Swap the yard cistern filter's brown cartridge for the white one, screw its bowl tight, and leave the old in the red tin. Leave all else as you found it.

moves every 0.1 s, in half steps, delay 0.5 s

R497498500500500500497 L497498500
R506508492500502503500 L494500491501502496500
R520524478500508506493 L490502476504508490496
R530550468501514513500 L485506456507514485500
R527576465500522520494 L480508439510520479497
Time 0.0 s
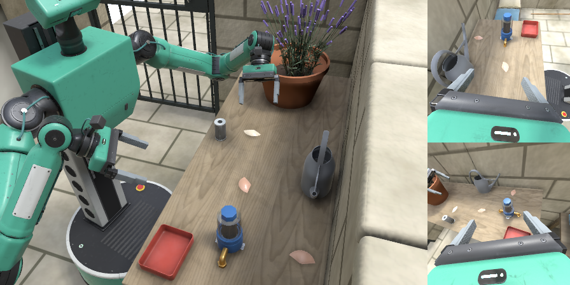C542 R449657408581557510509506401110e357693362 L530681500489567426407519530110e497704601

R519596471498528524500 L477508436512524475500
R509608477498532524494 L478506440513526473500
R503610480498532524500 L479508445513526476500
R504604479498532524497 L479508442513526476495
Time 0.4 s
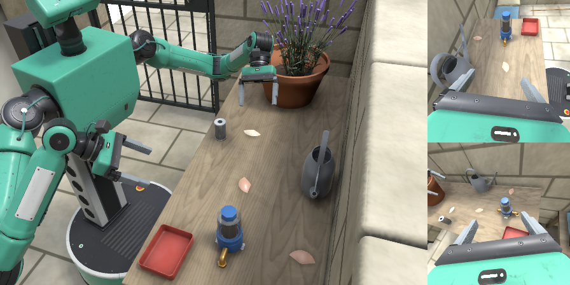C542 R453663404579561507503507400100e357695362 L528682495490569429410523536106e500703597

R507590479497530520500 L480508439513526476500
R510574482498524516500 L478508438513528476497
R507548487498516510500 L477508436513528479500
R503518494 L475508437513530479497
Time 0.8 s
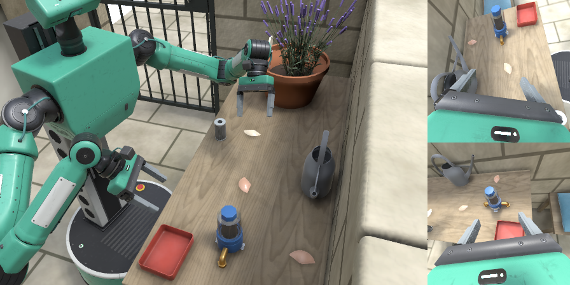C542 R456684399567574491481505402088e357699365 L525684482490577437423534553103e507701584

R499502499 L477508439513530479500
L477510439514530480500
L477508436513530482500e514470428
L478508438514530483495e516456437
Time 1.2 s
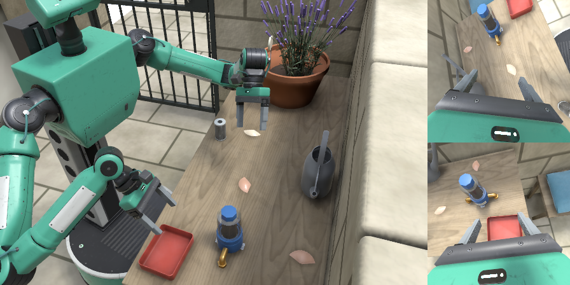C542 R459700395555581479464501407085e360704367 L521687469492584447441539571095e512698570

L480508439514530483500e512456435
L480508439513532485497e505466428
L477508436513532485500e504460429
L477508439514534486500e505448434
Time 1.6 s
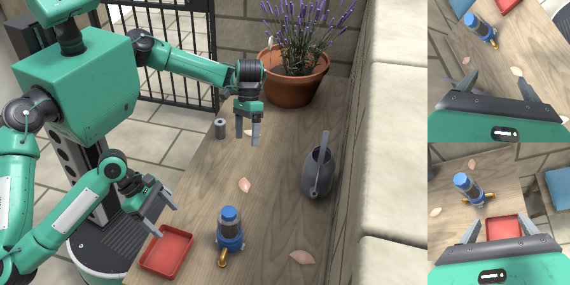C542 R459701395555581479464500407085e359704367 L516689456494590457464538585092e515693554

L478506440514532489500e498452429
L478508440514532489495
L477508439514534489500
L478508440516534490497
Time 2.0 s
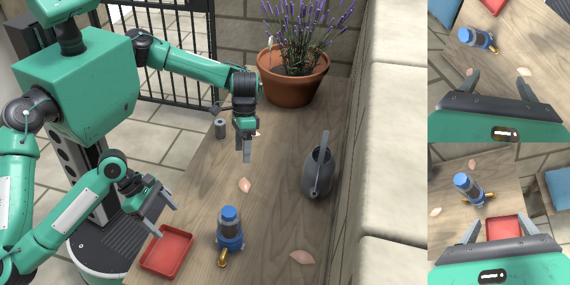C542 R459701395555581479464500407085e360704367 L512692442496595468489531594084e517684540

L481506443514534492500
L482506447514534492500e475462429
L482506447516534493500e471456428
L479506442514532495496e463462422
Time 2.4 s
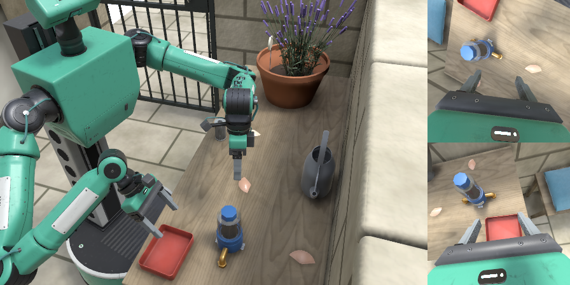C542 R459701394555581479464500407085e360704367 L508694429497598480514520597079e515675525

L479506445513528496500e458472426
L482506453511524497500e460474436
L488502470507516499500e471482459
Le485496479
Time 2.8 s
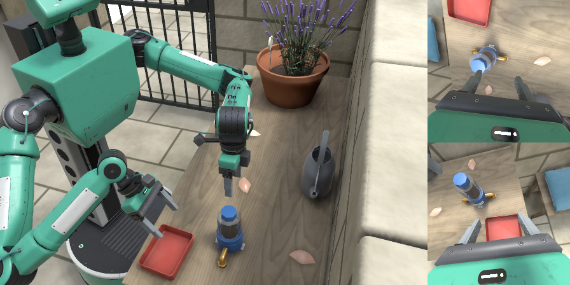C542 R459701394555581479464500407085e359704367 L504696417499600492539508592076e510668509

hold
hold
hold
hold
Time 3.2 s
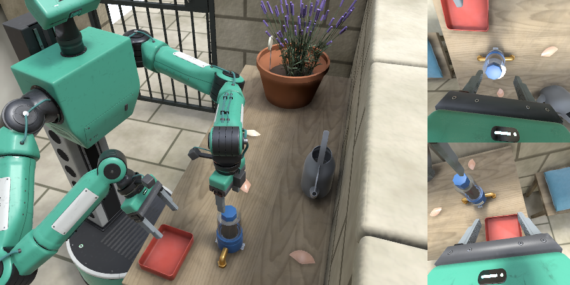C542 R459701394555581479464500407085e360704367 L501697406500600500554500584072e502662497

hold
R499496504 L499498504
hold
R499496504
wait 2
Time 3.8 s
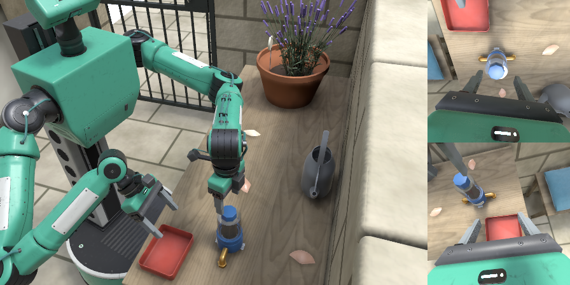C542 R459701394555581479464500407085e360704367 L501697406500600500554500584072e502663496

L499512499500500500497
L500528494499500499492
L499538493
L499536496500500500496
L499532499
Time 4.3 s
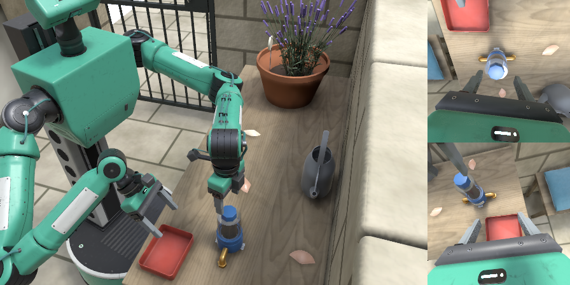C542 R458700395555581479464500407085e360704367 L501697406500600500554500584072e502663496

L501528501
L500516503
L500504503
hold
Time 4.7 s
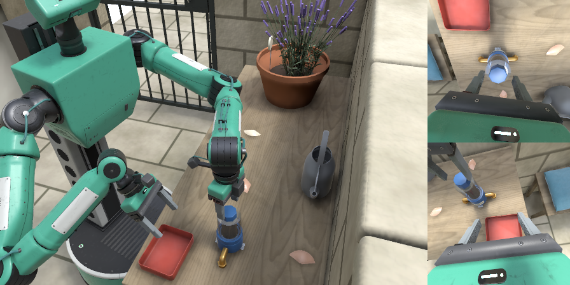C542 R458700395555581479464500407085e360704367 L501704405500600500554500584060e501666496

L500498503500500500460
L500498503500500500460
L500498503499500499460
L499498501499500499490
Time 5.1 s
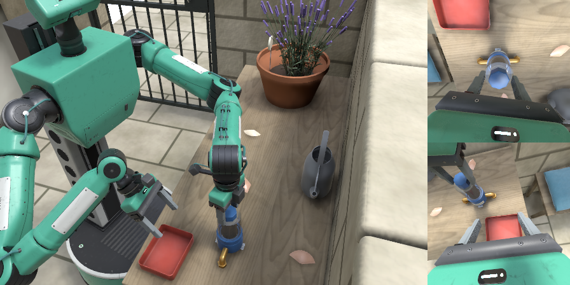C542 R458700395555581479464500407085e360704367 L501708405500600500554500584060e500668496

L499498501500494500490
L499498501499460501490
L499498501497422500500e497504497
L500498503499402499500
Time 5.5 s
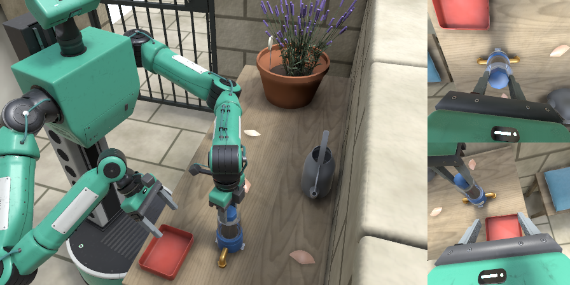C542 R458700395555581479464500407085e360704367 L501708405500600500554500584044e500668496

L500498503499400499500
L499498504497398500500
L499498504497400500500
L499498504497400500500e496510496
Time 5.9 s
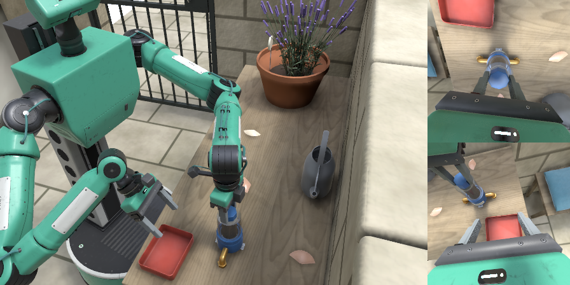C542 R458700395555581479464500407085e360704367 L501708405500600500531500595044e500669495

L499498504497400497500
L499498504497400497500
L499498504497408497500
L497498506497440497500
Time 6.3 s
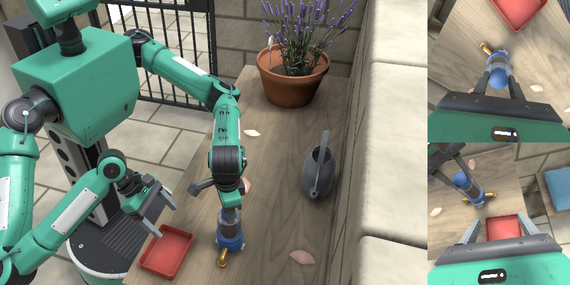C542 R458701394555581479464500407085e360704367 L501708404500600501460499592044e499672495

L497498506497476497500
hold
hold
L497498506500500497513
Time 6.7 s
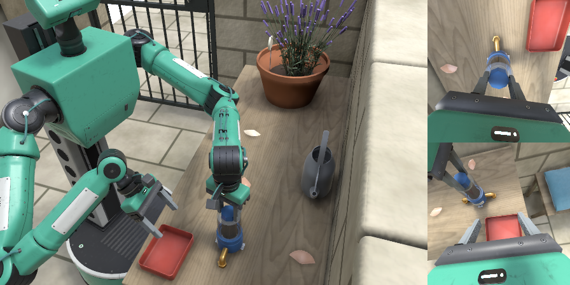C542 R458701395555581479464500407085e360704367 L501708404499600501411499545044e497674494

L500498506500508497500
L500498506500548497500e506488503
L501498504499588499500
L501498501500610500500
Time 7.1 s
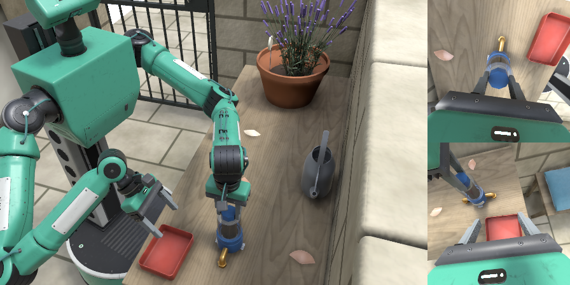C542 R458701395555581479464500407085e360704367 L501708404499600501406499535044e497675494

L500498500500614500500
L499496501500614500500e506478500
L499498504500614500500
L500498503500614500500
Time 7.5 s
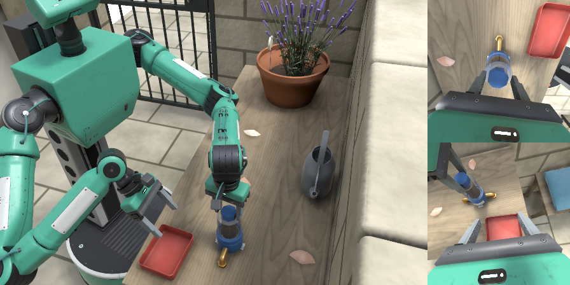C542 R458700395555581479464500407085e360704367 L501708405500600501422500562057e498674495

L500498503501614501500
L500496503501614501500
L499498504501614501500e503484500
L500498503500614500500
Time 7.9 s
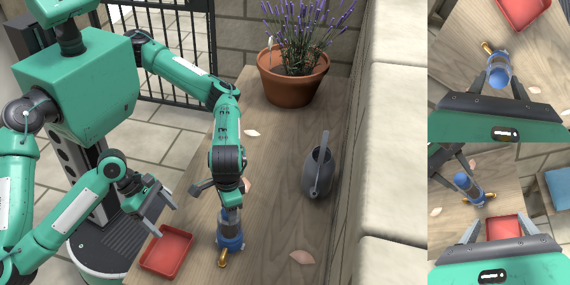C542 R458700395555581479464500407085e360704367 L501708405501600500492500600057e500670495

L499498501500614500500
L499498501500614500500
L497498503501614501500
L499498504500614500500e503484497
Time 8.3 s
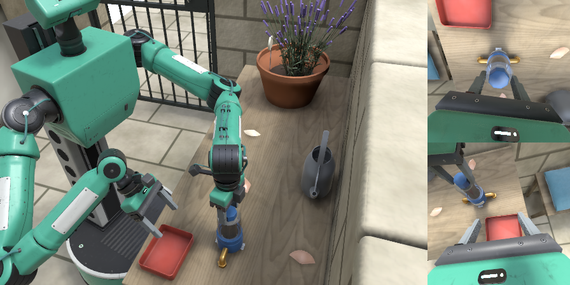C542 R458700395555581479464500407085e360704367 L501708405500600500567500574057e501668496

L500498503500616500500
L500496503501614499500
L500498503501614499500
L499498504501614501500
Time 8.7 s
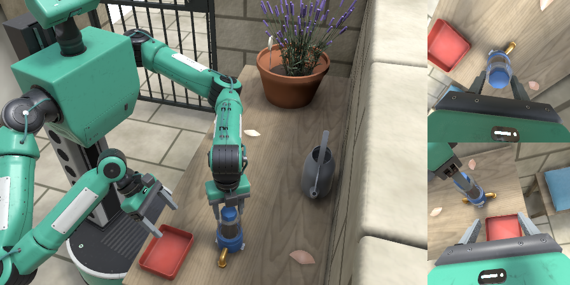C542 R458700395555581479464500407085e360704367 L501708404500600500600501502057e501666496

L500498503501614501500
L500498503500614500500e500488497
L500498503500614500500
L500496503500616500500
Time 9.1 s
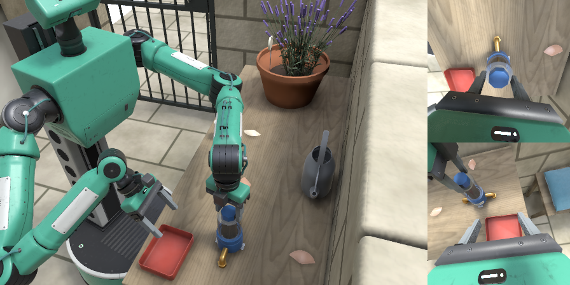C542 R458700395555581479464500407085e360704367 L501708404500600500569500428057e502663496

L499498504501616501500
L500498503501614501500
L500498503500614500500e500490500
L499498501500614500500
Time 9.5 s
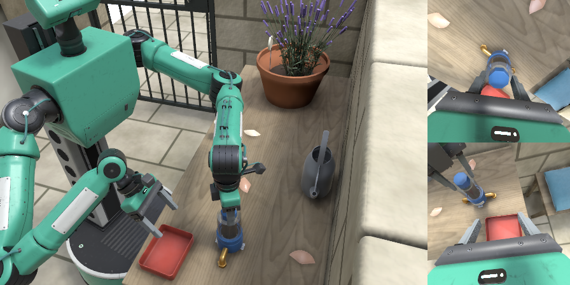C542 R458700395555581479464500407085e360704367 L501708405500600500495500400057e502661496

L499498504500608500500
L500498503500570500500
hold
hold
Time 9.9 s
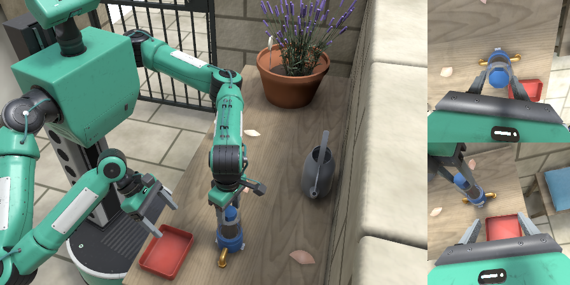C542 R458700395555581479464500407085e360704367 L501708405500600501423500436057e502660496

L497498503500500500460
L497498503500500500460
L500498503500500500460
L500498503500500500490
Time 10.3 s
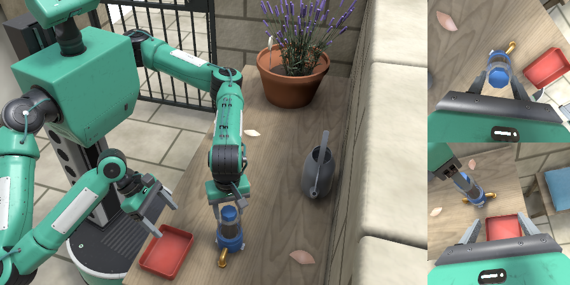C542 R458700395555581479464500407085e360704367 L501708405500600500402500483057e502659497

L500498503500492500490
L500496503500452500490
L500496503499410501500e497502494
L500496503497388500500
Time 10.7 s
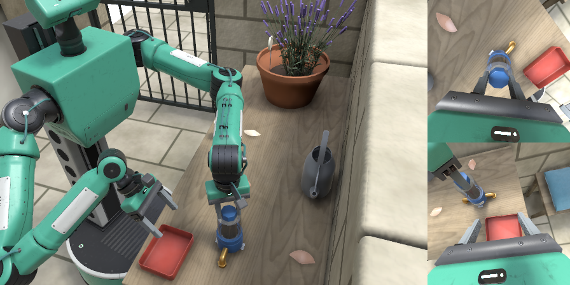C542 R458700395555581479464500407085e360704367 L501708405500600500401500483044e502659497

L500496503497384500500
L500496503499384499500e496506496
L500496503499384499500
L500496503499384499500
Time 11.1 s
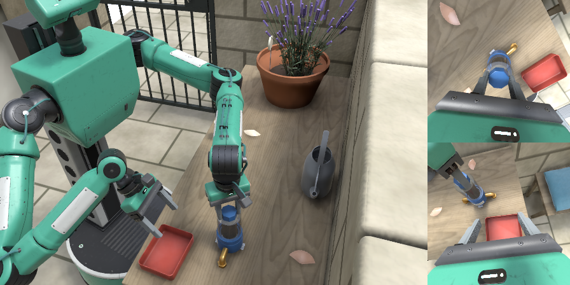C542 R458701395555581479464500407085e360704367 L501708405500600501412500453044e502660496

L500496503497384497500e499506499
L500496503497384497500
L500496503497384497500
L500496503497384497500e497510500
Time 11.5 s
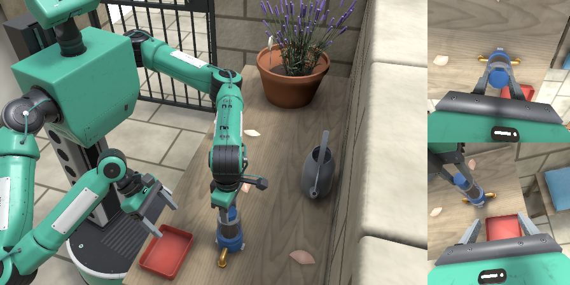C542 R458700395555581479464500407085e360704367 L501708405499600501476501403044e502661496

L500496503497382497500
L500496503497382497500e499504499
L499496504497384497500
L499496504497384494500
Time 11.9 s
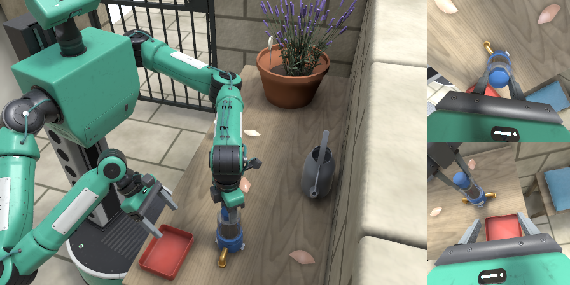C542 R458701395555581479464500407085e360704367 L501708404499600501555501417044e501663496

L499496504499384496500
L499496504500384494500e494508494
L499496504500384494500
L499496504501384496500
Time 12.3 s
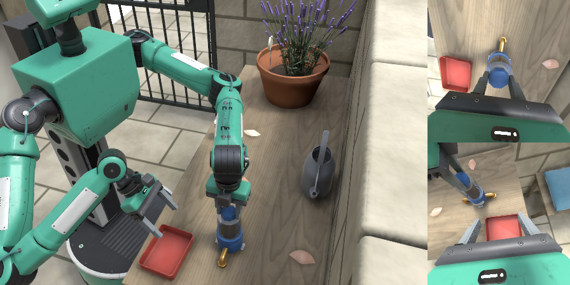C542 R458700395555581479464500407085e360704367 L501708404498600501599502485044e501664496

L499496504501384496500e493506493
L499496504503384497500
L499496504503384497500
L499496504501382499500
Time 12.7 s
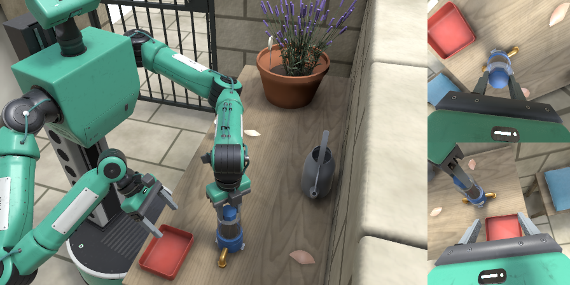C542 R458701395555581479464500407085e360704367 L501708404498600499577502563044e501667496

L499496504501384499500e489510489
L499496504503384500500
L497496503501384501500e489508491
L497496503500382500500
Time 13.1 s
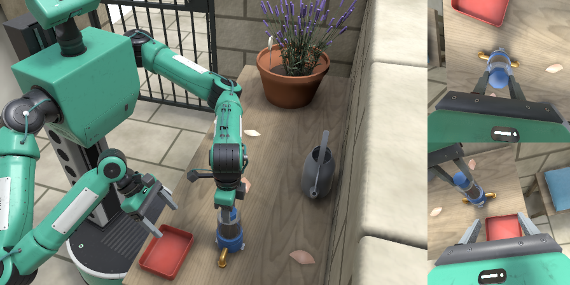C542 R458700395555581479464500407085e360704367 L501708404500600499505501600044e500670496

L497496503500390500500
L497496503499430501500
hold
L497496503500496500500
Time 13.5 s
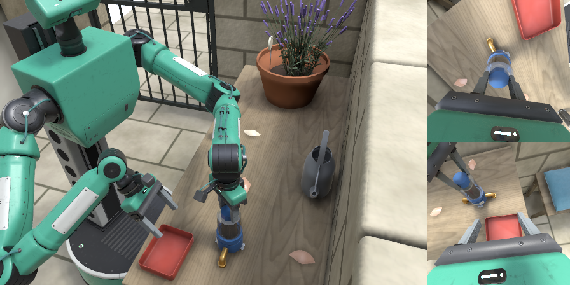C542 R458700395555581479464500407085e360704367 L501708405501600500430501571044e499672495

hold
L497496503500500500513
hold
hold
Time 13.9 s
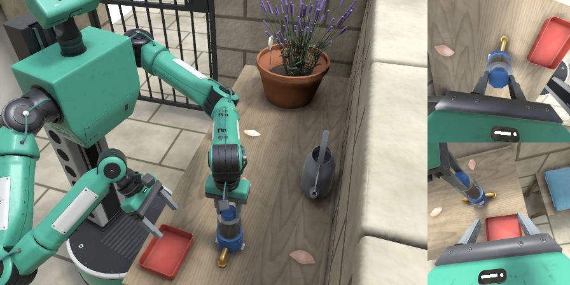C542 R458701395555581479464500407085e360704367 L501708405500600500404500527044e497675494

hold
L501500504499508501500
L500498503499546501500
L500498503500588500500e507482501
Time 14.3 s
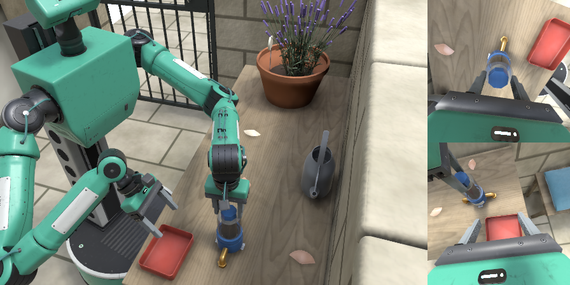C542 R458700395555581479464500407085e360704367 L501707404501600501403500526057e497675494

L500498503501612499500
L500498503500616500500
L499498501501616501500
L500498503501616501500e504480499
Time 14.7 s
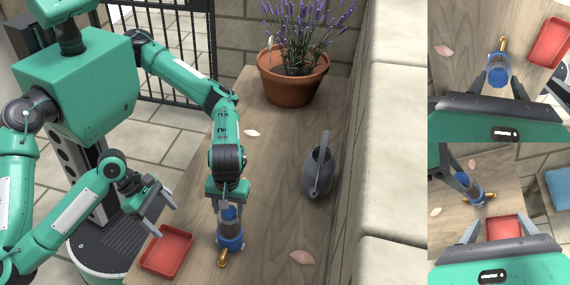C542 R458701395555581479464500407085e360704367 L501708405500600500408500538057e498675494

L500498503500616500500
L500496503500616500500
L499498504501616501500
L500498503501616501500
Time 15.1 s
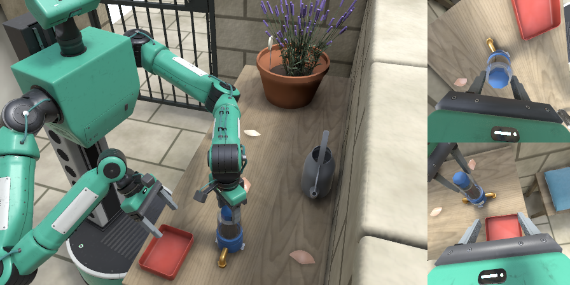C542 R458700395555581479464500407085e360704367 L501708404500600500464500593057e499671495

L500498503500616500500e504482501
L500496503500616500500
L499496504500616500500
L497498503501616501500
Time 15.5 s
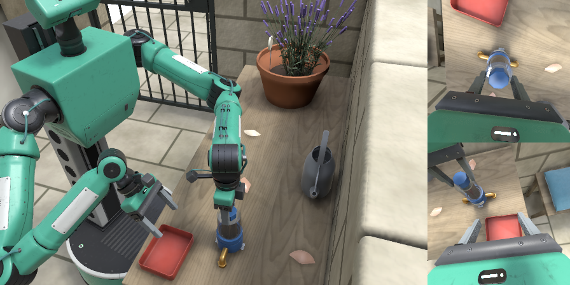C542 R458700395555581479464500407085e360704367 L501707405500600500545500589057e500668496

L499498501501616499500
L499498501501616499500e499486496
L500498503500618500500
L501496504501616501500
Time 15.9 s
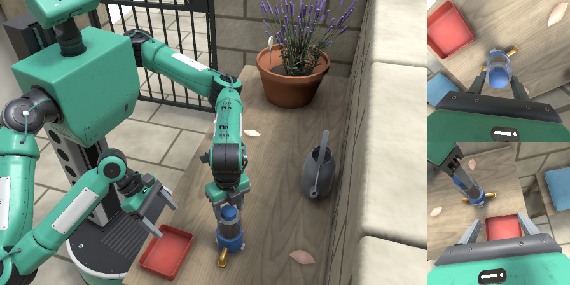C542 R458700395555581479464500407085e360704367 L501707405500600500596500526057e501665496

L499498504501616501500
L499498501500616500500e499490496
L500498503500616500500
L500498503500616500500
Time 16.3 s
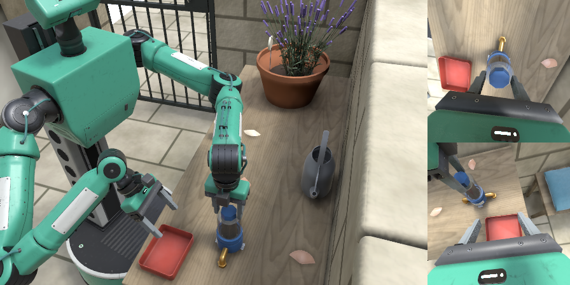C542 R458701395555581479464500407085e360704367 L501707404500600500584500446057e502663496

L499498504501616501500
L500498503500616500500e499490493
L500498503500616500500
L500498503500618500500
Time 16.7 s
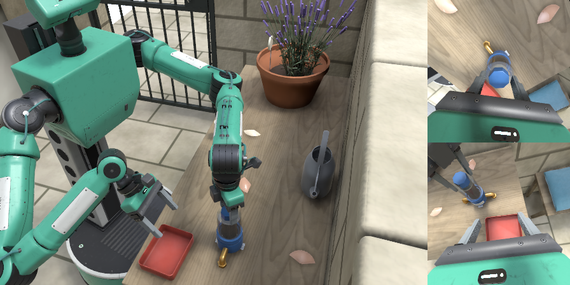C542 R458700395555581479464500407085e360704367 L501707404500600500517500401057e502661496

L499498504501616501500
L500498503500608500500
L500498503500570500500e499490496
L500496503500528500500
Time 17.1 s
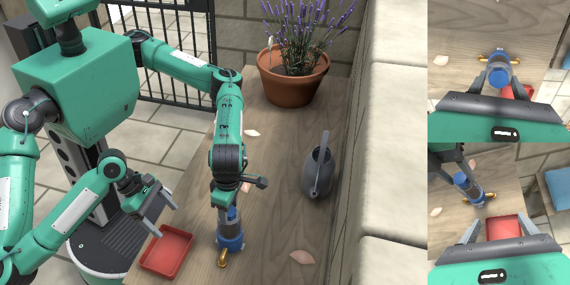C542 R458700395555581479464500407085e360704367 L501707405500600500438500421057e502660496

hold
L497498503500500500460
L499500504500500500460
L500500503500500500460
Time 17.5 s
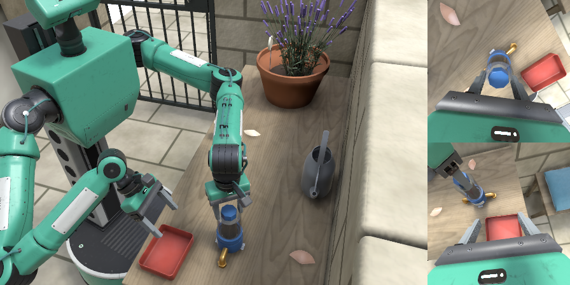C542 R458700395555581479464500407085e360704367 L501708405500600500402500480057e502659497

L500498503500500500490
L499498504500492500490
L499498504500452500490
L499498504497410500500
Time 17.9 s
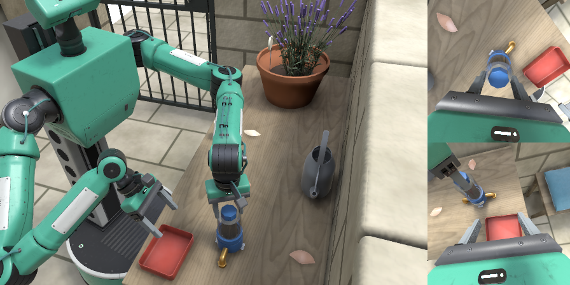C542 R458700395555581479464500407085e360704367 L501707405500600500401500483044e502658497

L499498504497388500500
L500498503499384499500e496504496
L500498503500384500500
L500498503499384499500
